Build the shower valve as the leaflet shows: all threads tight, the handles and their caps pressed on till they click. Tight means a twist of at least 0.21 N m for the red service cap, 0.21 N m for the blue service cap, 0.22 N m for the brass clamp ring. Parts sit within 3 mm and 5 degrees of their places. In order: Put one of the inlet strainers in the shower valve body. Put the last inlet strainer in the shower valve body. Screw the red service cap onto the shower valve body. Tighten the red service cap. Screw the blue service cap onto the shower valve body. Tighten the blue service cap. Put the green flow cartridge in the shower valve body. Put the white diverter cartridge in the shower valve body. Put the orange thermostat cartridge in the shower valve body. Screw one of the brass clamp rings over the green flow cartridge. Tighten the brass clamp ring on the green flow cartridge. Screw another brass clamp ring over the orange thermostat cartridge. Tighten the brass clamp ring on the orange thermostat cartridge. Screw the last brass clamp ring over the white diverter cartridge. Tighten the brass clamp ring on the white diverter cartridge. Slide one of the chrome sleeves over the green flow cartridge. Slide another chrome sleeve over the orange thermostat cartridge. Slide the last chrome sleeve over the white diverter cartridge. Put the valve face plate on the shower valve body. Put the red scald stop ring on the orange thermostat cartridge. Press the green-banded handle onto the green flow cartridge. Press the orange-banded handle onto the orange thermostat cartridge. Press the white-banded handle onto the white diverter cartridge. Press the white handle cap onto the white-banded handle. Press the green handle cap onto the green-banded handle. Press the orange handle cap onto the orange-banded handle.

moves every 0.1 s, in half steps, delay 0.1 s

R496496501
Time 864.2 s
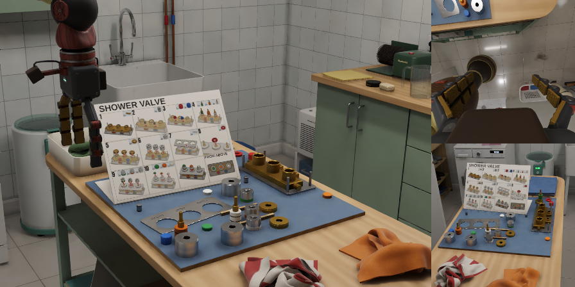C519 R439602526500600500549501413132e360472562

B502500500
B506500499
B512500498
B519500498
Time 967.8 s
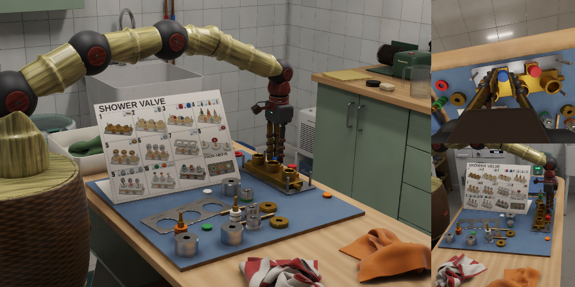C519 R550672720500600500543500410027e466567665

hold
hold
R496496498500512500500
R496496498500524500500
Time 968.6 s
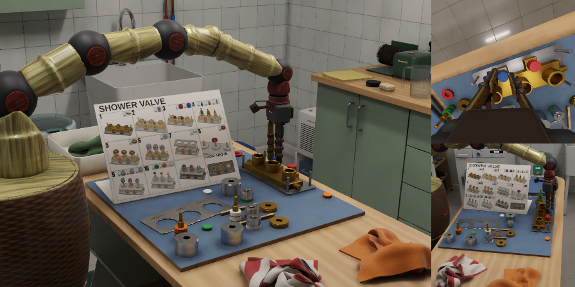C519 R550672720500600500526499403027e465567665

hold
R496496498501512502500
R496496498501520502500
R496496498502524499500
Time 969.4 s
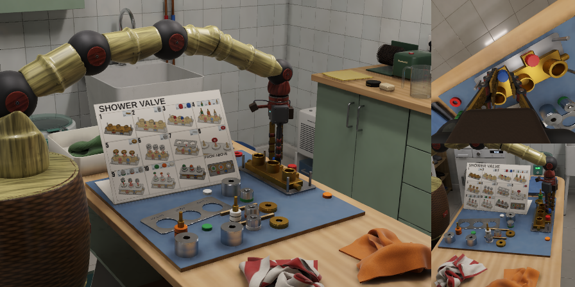C519 R550672720500600500509500400027e466567665

R498496497500512500500
R498496497500522500500
R498496497500524500500
R496496498502522499500
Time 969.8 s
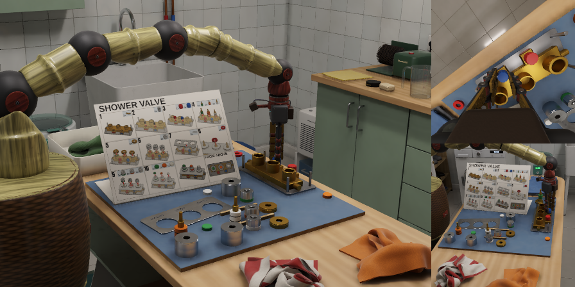C519 R550672720500600499499499400027e466567665

R496496498502516499500
hold
R498494497501502502500
hold
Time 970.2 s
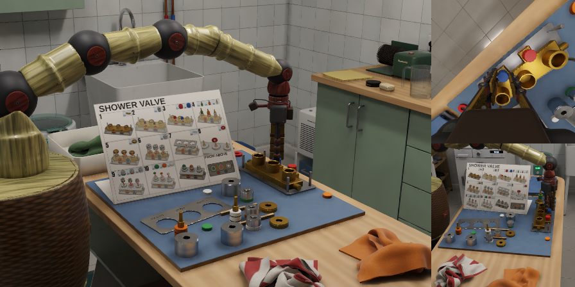C519 R550672720500600500491500400027e465567665

hold
R496494498500514500500
R496494498500528500500
R498496497502536499500
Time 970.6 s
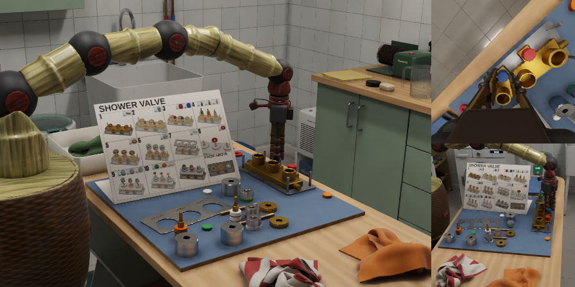C519 R550672720500600499486499401027e466567665

R498496497502534499500
R498496497502522499500
hold
hold
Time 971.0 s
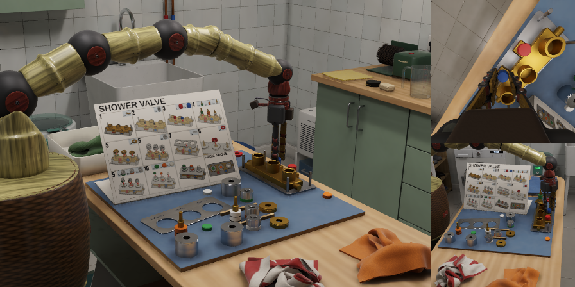C519 R550672720500600500468500405027e466567665

R498496497500502500510
R498496497500502500508
hold
hold
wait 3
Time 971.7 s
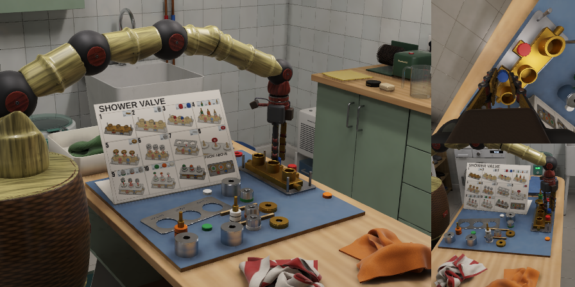C519 R550672720500600500468500405027e466567665

hold
R497492495
R497474495
R495452496500496500500
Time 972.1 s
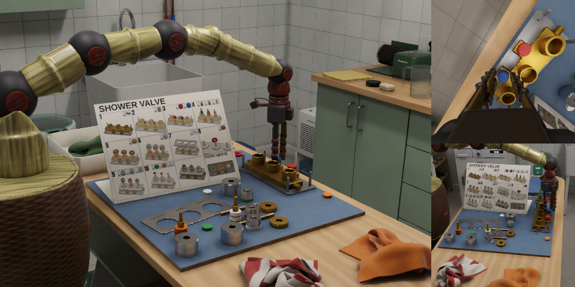C519 R550672720500600500467500406035e465567665

R494426499500488500500
R489408502500480500503
R481398511500474500500
R468398520501472502500
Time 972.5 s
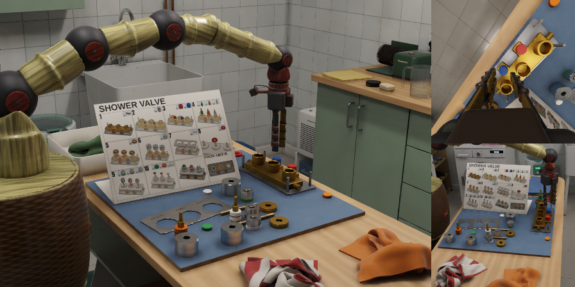C519 R549659721500600500475500403035e463559664

R455408533501472502500
R442422542498472501500
R430444553498470501500
R423460560498470501500
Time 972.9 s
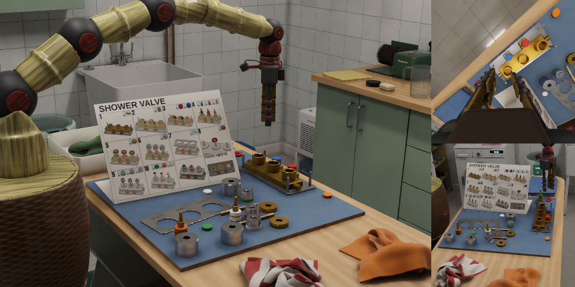C519 R541640728500600500495500400038e457547666

R419480565500472500500
R417492567501472502500
R416508565501472502500
R419518563500472500500
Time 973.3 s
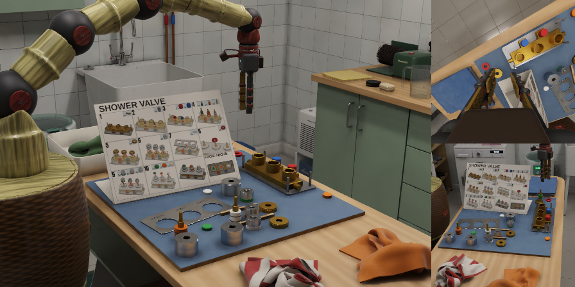C519 R524635742500600500516500401038e447540672

R426540558500472500500
R437556550501472502500
R453574534501474502500
R470580520501476502500
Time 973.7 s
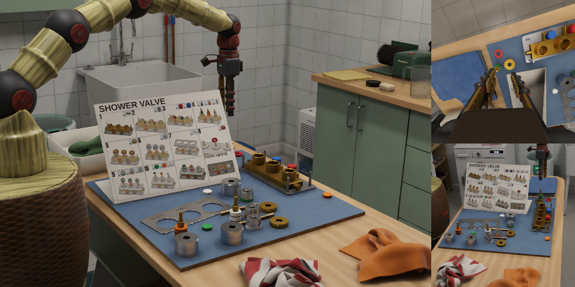C519 R509643755500600500536499407038e441542679

R486568507501482502500
R496546501502488499500
R498520497
R495504496
